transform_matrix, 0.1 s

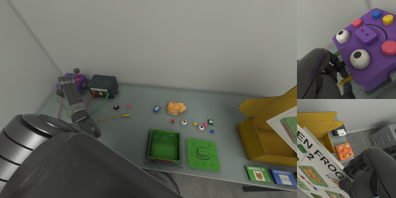R 319 -406 571, -20 11 -97, 84 -49 -23, 0, tips 16 40 124, 21 53 125, 5 51 124, -12 49 122, -27 51 108. L 258 756 34, 16 10 -98, 26 -96 -5, 4, tips 18 -33 105, 18 -58 108, 6 -45 62, -10 -43 56, -22 -42 51. Base. Head 30 52. Camera 56 37 663, 53 31 -79, 50 -87 0
right matrix: 0.505 0.841 -0.195 0.319 0.863 -0.492 0.115 -0.406 0.000 -0.226 -0.974 0.571; gripper: 0.000; thumb: 0.016 0.040 0.124; index: 0.021 0.053 0.125; middle: 0.005 0.051 0.124; ring: -0.012 0.049 0.122; little: -0.027 0.051 0.108
left matrix: 0.952 0.261 0.161 0.258 0.248 -0.964 0.098 0.756 0.181 -0.053 -0.982 0.034; gripper: 0.004; thumb: 0.018 -0.033 0.105; index: 0.018 -0.058 0.108; middle: 0.006 -0.045 0.062; ring: -0.010 -0.043 0.056; little: -0.022 -0.042 0.051
base: 0.000 0.000 0.000
head: 0.524 0.907

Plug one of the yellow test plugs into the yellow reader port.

right matrix: 0.505 0.841 -0.195 0.319 0.863 -0.492 0.115 -0.406 0.000 -0.226 -0.974 0.572; thumb: 0.016 0.071 0.108; index: 0.019 0.030 0.113; middle: 0.005 0.043 0.120; ring: -0.012 0.045 0.120; little: -0.028 0.051 0.108
left matrix: 0.952 0.261 0.162 0.258 0.248 -0.964 0.097 0.756 0.182 -0.052 -0.982 0.034; gripper: 0.012; thumb: 0.018 -0.028 0.106; index: 0.017 -0.066 0.108; middle: 0.006 -0.044 0.068; ring: -0.010 -0.042 0.059; little: -0.022 -0.041 0.054
head: 0.525 0.907
